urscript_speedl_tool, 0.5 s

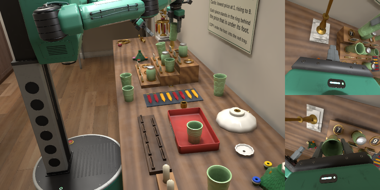R 175 312 1459, -1 98 19, 53 16 -83, 59. L 36 369 1602, 69 70 -16, 5 -27 -96, 0. Base. Camera 1313, -3 46 89, 100 6 0

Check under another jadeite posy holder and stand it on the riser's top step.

speedl(in_tool([0.025, 0.035, 0.101, -0.23, 0.13, -0.18]), a=5) # right
rq_move(148) # right
speedl(in_tool([0.000, 0.000, 0.000, 0.00, 0.00, 0.00]), a=5) # left
rq_move(253) # left
set_base([0.000, 0.000, 0.000])
